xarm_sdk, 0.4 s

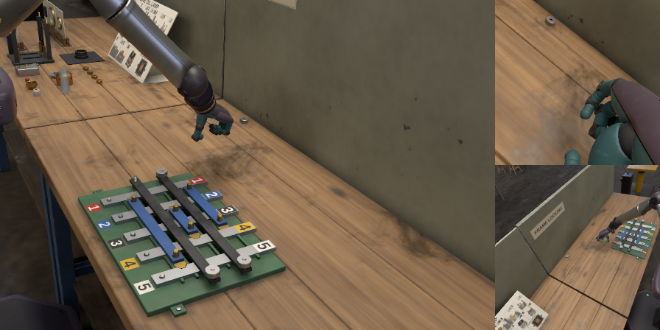R 604 -169 88, -7 22 -97, 96 28 0, 24, tips 16 20 107, 17 75 108, 7 44 74, -10 40 66, -22 39 60. Base. Camera -18 -1391 702, 47 76 -45, 86 -50 5
arm.set_servo_cartesian([604.5, -168.6, 88.1, -179.9, -13.1, 106.3])
arm.set_gripper_position(216)
arm.move_thumb(16.1, 19.8, 106.6)
arm.move_index(16.6, 74.7, 107.6)
arm.move_middle(6.5, 43.7, 73.7)
arm.move_ring(-9.7, 39.9, 65.9)
arm.move_little(-21.6, 39.4, 59.8)
base.move(0.0, 0.0, 0.0)

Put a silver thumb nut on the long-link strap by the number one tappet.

arm.set_servo_cartesian([695.9, -82.2, 87.9, -180.0, -18.7, 78.7])
arm.set_gripper_position(215)
arm.move_thumb(16.0, 19.7, 106.6)
arm.move_middle(6.5, 43.7, 73.2)
arm.move_ring(-9.7, 40.4, 66.0)
arm.move_little(-21.5, 39.5, 59.9)
base.move(0.0, -0.2, 0.0)
